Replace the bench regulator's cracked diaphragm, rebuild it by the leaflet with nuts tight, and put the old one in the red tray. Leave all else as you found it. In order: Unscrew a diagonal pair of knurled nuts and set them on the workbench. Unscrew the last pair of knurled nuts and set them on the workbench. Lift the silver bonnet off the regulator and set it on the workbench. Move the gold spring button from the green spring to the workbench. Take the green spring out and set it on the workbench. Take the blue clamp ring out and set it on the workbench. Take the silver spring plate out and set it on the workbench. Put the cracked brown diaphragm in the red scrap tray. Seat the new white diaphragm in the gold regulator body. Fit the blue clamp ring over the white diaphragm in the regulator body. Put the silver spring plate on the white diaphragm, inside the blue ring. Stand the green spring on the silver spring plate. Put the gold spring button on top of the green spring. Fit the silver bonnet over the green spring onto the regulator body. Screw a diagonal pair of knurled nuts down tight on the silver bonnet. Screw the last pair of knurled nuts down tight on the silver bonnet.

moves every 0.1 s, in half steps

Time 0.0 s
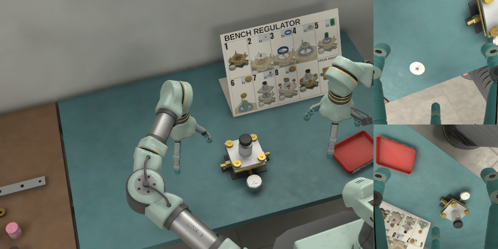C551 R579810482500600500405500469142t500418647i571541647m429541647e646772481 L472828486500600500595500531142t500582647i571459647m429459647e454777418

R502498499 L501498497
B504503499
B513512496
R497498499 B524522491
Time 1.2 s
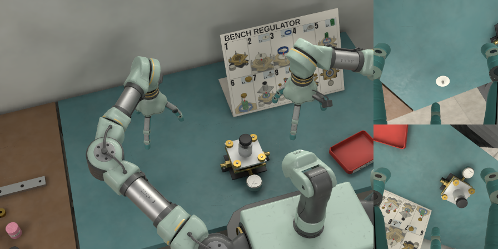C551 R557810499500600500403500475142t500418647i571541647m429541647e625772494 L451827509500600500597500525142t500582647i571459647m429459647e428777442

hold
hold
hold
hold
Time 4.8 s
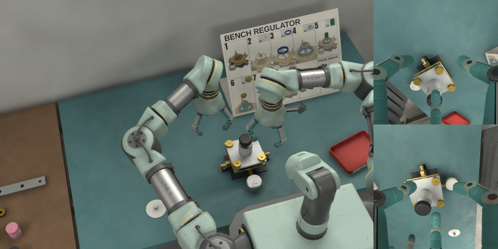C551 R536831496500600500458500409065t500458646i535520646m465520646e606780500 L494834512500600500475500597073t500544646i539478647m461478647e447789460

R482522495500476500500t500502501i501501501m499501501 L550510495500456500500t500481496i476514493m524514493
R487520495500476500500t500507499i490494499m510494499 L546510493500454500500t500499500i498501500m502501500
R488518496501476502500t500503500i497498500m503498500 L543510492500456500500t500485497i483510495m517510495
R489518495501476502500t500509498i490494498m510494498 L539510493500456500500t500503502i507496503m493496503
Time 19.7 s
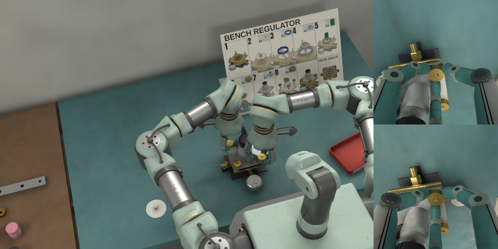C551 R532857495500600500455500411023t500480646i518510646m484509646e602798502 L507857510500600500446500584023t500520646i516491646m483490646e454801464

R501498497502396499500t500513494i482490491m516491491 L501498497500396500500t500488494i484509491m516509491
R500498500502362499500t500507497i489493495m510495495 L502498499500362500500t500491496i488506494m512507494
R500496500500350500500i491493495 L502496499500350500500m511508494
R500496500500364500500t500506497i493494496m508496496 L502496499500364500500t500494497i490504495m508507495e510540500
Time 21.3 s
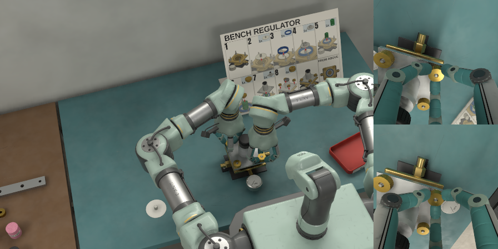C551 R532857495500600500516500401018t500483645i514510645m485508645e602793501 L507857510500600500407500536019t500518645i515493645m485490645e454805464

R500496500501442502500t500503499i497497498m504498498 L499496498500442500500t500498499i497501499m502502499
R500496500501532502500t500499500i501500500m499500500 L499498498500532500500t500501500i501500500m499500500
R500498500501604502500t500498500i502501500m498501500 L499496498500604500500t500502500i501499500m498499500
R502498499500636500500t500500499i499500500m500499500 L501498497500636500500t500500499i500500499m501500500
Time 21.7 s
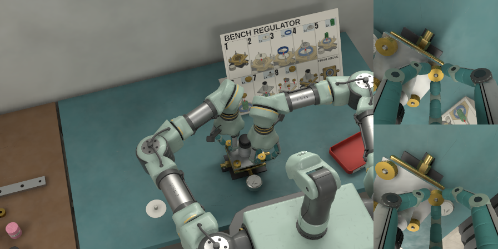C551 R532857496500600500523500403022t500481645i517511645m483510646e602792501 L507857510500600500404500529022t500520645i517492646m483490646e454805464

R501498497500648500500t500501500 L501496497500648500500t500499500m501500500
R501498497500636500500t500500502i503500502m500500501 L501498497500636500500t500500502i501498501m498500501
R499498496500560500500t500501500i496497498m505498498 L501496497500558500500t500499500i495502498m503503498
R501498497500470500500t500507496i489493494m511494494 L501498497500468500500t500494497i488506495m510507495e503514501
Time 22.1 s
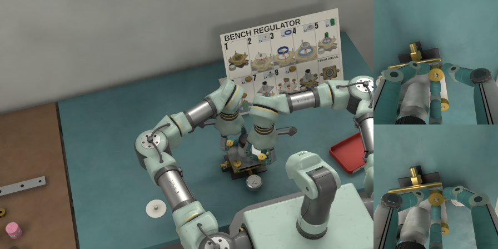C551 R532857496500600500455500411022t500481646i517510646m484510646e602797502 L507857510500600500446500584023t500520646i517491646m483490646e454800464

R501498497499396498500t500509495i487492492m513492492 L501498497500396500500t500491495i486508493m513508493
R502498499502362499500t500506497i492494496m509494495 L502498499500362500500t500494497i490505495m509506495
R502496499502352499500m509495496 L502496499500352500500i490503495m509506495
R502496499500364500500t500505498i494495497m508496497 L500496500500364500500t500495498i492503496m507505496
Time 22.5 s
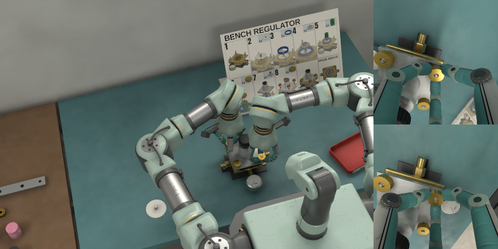C551 R532857495500600500516500401019t500483645i515510645m485508645e602792501 L507857510500600500407500536019t500518645i515493645m485491645e454805464

R500496500500440500500t500502499i498498499m503499499 L499496498500440500500t500498499i497501499m502502499
R500496500500530500500t500499500i501500500m500501500 L499496498500530500500t500501500i501500500m499500500
R500498500500604500500i501500500m499501500e501534502 L499498498500604500500t500502500i501499500m498499500e497478499
R501498497500638500500t500501499i499499499m501499499 L501498497500638500500t500499500i499501500m501501500
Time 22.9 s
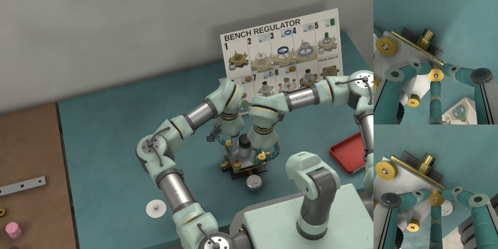C551 R532857496500600500524500403022t500481645i516511645m484510646e602792501 L507857510500600500404500528022t500520645i517492645m483490645e454805464

R501498497500648500500t500501500 L501498497500648500500t500499500
R501498497500636500500t500496502i502501501m498501501 L501498497500636500500t500500502i501498501m497499501
R501498497500560500500t500501500i495498499m504497499 L501496497500560500500t500499500i495501498m503502499
R501498497500470500500t500507497i489493495m511493495 L501496497502470499500t500493497i488505494m510506495
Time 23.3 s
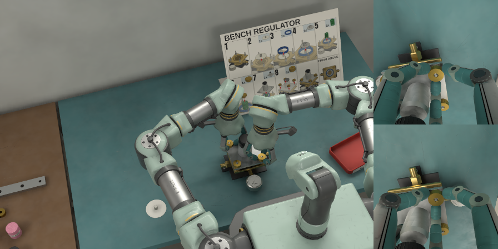C551 R532857496500600500455500411023t500480646i517510646m483510646e602798502 L507857510500600500446500584023t500520646i516491646m483490646e454800464

R501498497500396500500t500513494i484490491m516490491 L501498497502396499500t500491495i486508493m514508493e507534503
R502498499500364500500i486491492 L502498499502364499500t500494497i490505495m509506495
R502496499500362500500t500510496m515493492 L502496499500362500500t500494497i490504495m509506495
R502496499500376500500 L502496499500378500500t500493497i488504494m511508494
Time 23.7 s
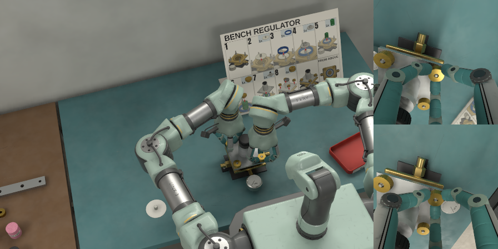C551 R532857495500600500514500401018t500483645i514510645m485508645e602793501 L507857510500600500407500537019t500518645i515493645m485490645e454805464

R500496500501414502500 L500496500500414500500t500491496i486505493m512509493
Ri488490493 Li485505492m513509492
Lt500495498i490502496m507507496
Lt500494497i488503494m509508494
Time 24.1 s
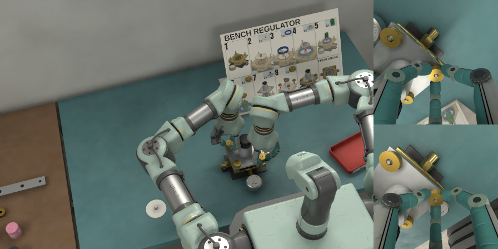C551 R532857495500600500549500413018t500483645i514510645m485508645e602790501 L507857510500600500400500501019t500518645i515493645m485491645e455807464

Lt500492496i486504493m511509493
Lt500491496i484505492m513510493
R500496500500520500500t500505498i494495497m508496497 L499496498500520500500t500495498i492503496m507505496
R500496500500552500500t500499500i499500500m500499500 L499496498500552500500t500501500i500500501m500500501
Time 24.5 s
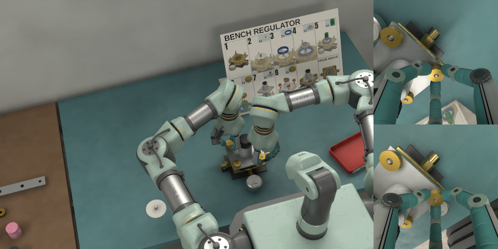C551 R532857495500600500549500413019t500483645i515510645m485509645e602790501 L507857510500600500400500502019t500518645i515493645m485491645e455807464

R500498500500592500500t500498500i501501500m499501500 L499496498501590502500t500502500i502499500m499499500
R502498499500622500500t500498500i501501500m498500500 L500498500501622502500t500502500m499499500
R501498497500640500500t500501500i499500499m501499499 L501498497500640500500t500499500i499501499m501500499
R501498497500648500500t500501500 L501498497500648500500t500498500
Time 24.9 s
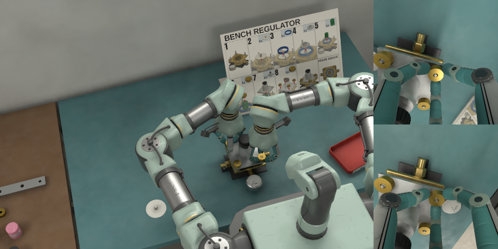C551 R532857496500600500493500400023t500481645i517511646m483510646e602794501 L507857510500600500417500556023t500520645i517491646m483490645e454803464

R499498496500600500500t500498501i500499500m501500500 L501496497500600500500t500502501i500499500m499500500
R501498497500512500500t500503499i494495498m507496498 L501496497500512500500t500498499i493503497m505504498e503506501
R501498497500428500500t500509496i488492494m513492493 L501498497500428500500t500492496i487506494m512507494
R502498499502376499500t500507497i490494495m510494495e497474499 L501498497500376500500t500493497i490506495m510506495
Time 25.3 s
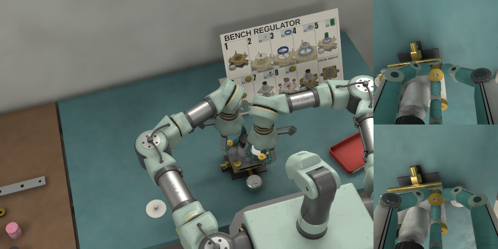C551 R532857495500600500467500405019t500482645i515510645m485509645e602796502 L507857510500600500435500576020t500519645i515492645m485491645e454801464

R502498499502356499500t500506497i490493495m511494494 L501498497500356500500
R502496499502350499500t500507497m512494494 L502498499500350500500t500494498i489504495m510507495
R500496500500398500500t500504498i495496497m506497497 L502498499500398500500t500497499i494502498m505504498
R500496500500486500500t500500501i501500500m501500500 L499498498500486500500t500500499i500499500m500500501
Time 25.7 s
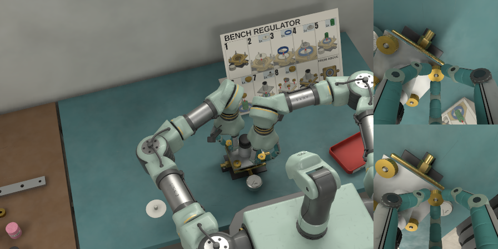C551 R532857495500600500541500409019t500482645i514510645m484508645e602791501 L507857510500600500400500510019t500518645i515493645m485491645e455807464

R500498500500572500500t500498500i502501500m499501500 L499498498500572500500t500502500i501499500m499499500
R502498499500624500500t500498500m499501500 L499498498500624500500t500501500
R502498499500644500500t500500499i499500499m501499499 L501498497500644500500t500499500i499501500m501501499
R501498497500650500500t500501500i498499500 L501496497500650500500t500502502i502498501m498499501
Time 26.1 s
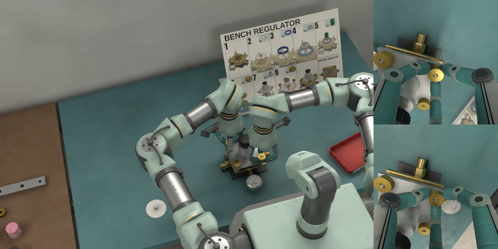C551 R532857496500600500494500400023t500481645i517511645m483510645e602794501 L507857510500600500417500555023t500520645i517491645m483490645e454803464

R501498497500602500500t500499501i500499500m501499500 L501496497500602500500t500499500i495502498m504503498
R501498497500514500500t500504499i494495497m508495497 L501496497500514500500t500493497i488506494m511507495
R501498497500428500500t500510496i488492493m514492493 L501498497500428500500t500488494i483509491m517510491e507526503
R501498497500376500500t500507497i491494496m510494495 L502496499502376499500t500491496i488507494m513507494
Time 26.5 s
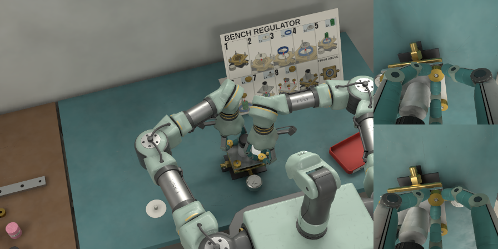C551 R532857495500600500467500406019t500483645i515510645m485508645e602796502 L507857510500600500435500576019t500518645i515493645m485491645e454800464

R501496497500354500500t500507497i490493495m512494494 L501496497502354499500i487505494m512508494
R502496499500350500500t500508496i489492494m513494493 L499496498500350500500i486505494
Rt500504498i494496497m507497497 L499496498500398500500t500496498i493502497m506505497
R502498499500486500500t500500501i501500500m500500501 L499498498500486500500t500501500i500501500m500501500
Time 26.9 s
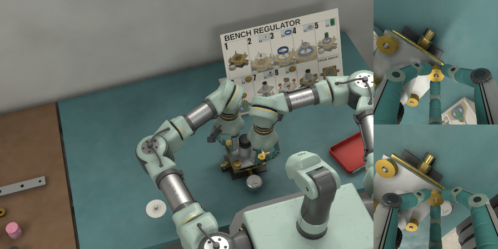C551 R532857495500600500541500409019t500483645i515510645m484508645e602790501 L507857510500600500401500510019t500518645i515493645m485490645e454806464

R500498500500572500500t500498500i502501500m499501500 L499498498501572502500t500502500i501499500m499500500
R502498499500626500500m499501500 L499498498501624502500
R501498497500646500500t500501499i499500499m501499499 L501498497500644500500t500499500i499501499m502501499
R501498497500650500500 L501498497498650501500t500497500
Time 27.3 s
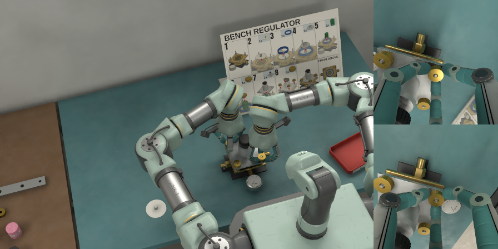C551 R532857496500600500494500400023t500481645i517510645m483510646e602794501 L507857510500600500417500555023t500520645i517492646m483490646e454802464

Rt500499501i500500501m501499500 L501496497500602500500t500503502i500499501m500500501
R501498497500512500500t500504499i494496498m508495497 L501496497500514500500t500499500i494502498m505503498e504502502
R501498497502428499500t500510496i488492494m514492493 L501498497500428500500t500493497i487505494m512507494
R501498497502374499500t500507497i492495496m510495495 L501498497500376500500t500490495i486507492m514508492
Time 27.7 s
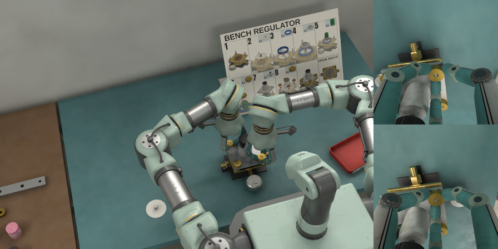C551 R532857495500600500467500406019t500482645i515510645m485508645e602796501 L507857510500600500435500576020t500519645i515493645m485491645e454801464

R501496497500356500500t500507497i492494496m510496495 L502496499500356500500t500495498i490504496m510506495
R502496499500350500500t500508496i491493495m512495494 L502496499500350500500t500495498i489504495m511507494
R502496499500398500500t500504498i495497497m506497497 Lt500497499i494502498m506504498
R502496499500486500500t500499500i499500500m500499500 L499496498500486500500t500499500i499500500m500501500
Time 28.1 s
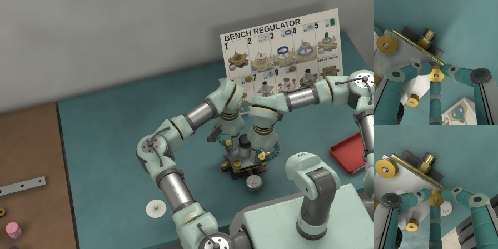C551 R532857495500600500541500409019t500483645i515510645m485508645e601790501 L507857510500600500401500510019t500518645i515494645m485490645e455806464

R502498499500572500500t500498500i501501500m499501500 L499496498500572500500t500501500i501499500m498499500e500490500
R502498499501624502500t500498500i502501500m499501500 L499498498500624500500t500502500
R502498499501644502500t500501500i499500500m501500500e504544502 L501498497500644500500t500499499i499501499m501500499
R501498497500650500500 L501498497500650500500
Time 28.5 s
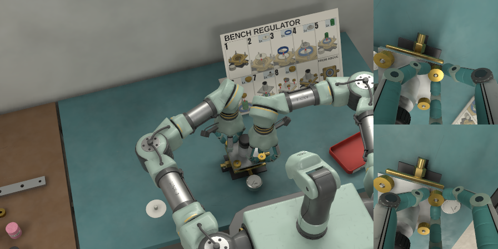C551 R532857496500600500494500400023t500480645i517511645m483509646e602793501 L507857510500600500417500555023t500520645i517492646m483490646e454803464

R501498497500602500500t500498501i502500501m501500500 L501498497500602500500t500502501i499499500m500501500
R499498498500514500500t500502499i497497498m506496497 L502496499500514500500t500497499i493502497m506504497
R499498498500428500500t500508496i490493495m512493494 L502498499502428499500t500491497i487506494m512507494
R501498497500376500500t500507497i491494496m510494495 L501498497502376499500t500491496i487507493m513507493
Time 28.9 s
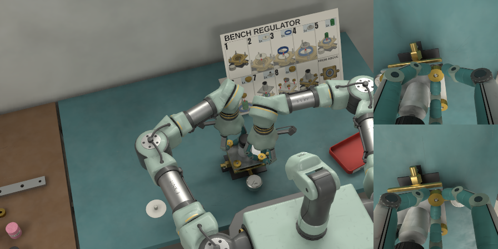C551 R532857495500600500467500405020t500482645i516510645m485508645e602796501 L507857510500600500435500576020t500518645i515493645m485490645e454801464

R502496499500356500500t500504498i494496497m508497496 L501496497502356499500i486506493m511508494
R502496499500350500500t500505498i492495496m509496496 L501496497500350500500t500492496i485506492m512509493
R502496499500398500500t500503499i496497498m505498498 Lt500496499i492503497m506505497
R502496499500486500500t500501500i500499500m501500500 L502496499500486500500t500500501i501500500m501500500
